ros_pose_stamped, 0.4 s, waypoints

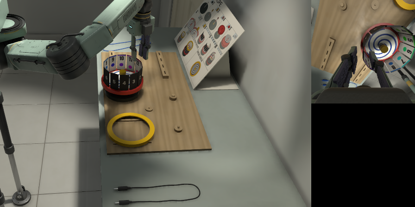R 675 -3 156, 0 0 -100, -87 -49 0, 31. Base. Camera 509 -1135 826, 17 77 -61, 99 -15 9
pose: {position: {x: 0.6752, y: -0.0030, z: 0.1557}, orientation: {x: 0.864, y: -0.503, z: 0.002, w: 0.001}}
gripper: {position: 0.0307}
base: {forward: 0.0000, left: 0.0000, turn_left: 0.000}

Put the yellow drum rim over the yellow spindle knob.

pose: {position: {x: 0.6813, y: -0.0682, z: 0.1683}, orientation: {x: 0.842, y: -0.539, z: 0.002, w: 0.000}}
gripper: {position: 0.0360}
